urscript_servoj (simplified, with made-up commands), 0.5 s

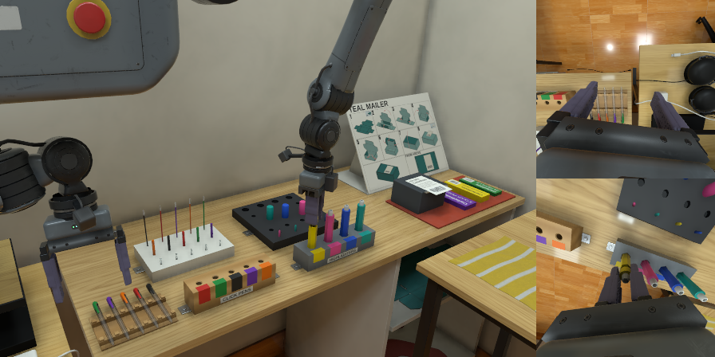R joints -3 101 -71 118 -17 -17 -121, 123 -504 128, 0 0 -100, 63 -77 0, 20. L joints -25 21 -68 127 -10 -101 76, -11 -13 170, -24 -6 -97, 4 100 -7, 94. Torso joints 584. Base. Camera -661 -22 624, 83 -38 -40, -41 -91 2
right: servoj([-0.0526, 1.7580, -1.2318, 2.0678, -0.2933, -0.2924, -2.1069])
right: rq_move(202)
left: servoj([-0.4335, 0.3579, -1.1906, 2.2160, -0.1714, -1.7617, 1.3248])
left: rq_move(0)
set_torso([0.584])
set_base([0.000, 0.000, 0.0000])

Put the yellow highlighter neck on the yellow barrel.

right: servoj([-0.0551, 1.7349, -1.2309, 2.0479, -0.2934, -0.2961, -2.1126])
right: rq_move(223)
set_base([0.000, 0.000, 0.0003])
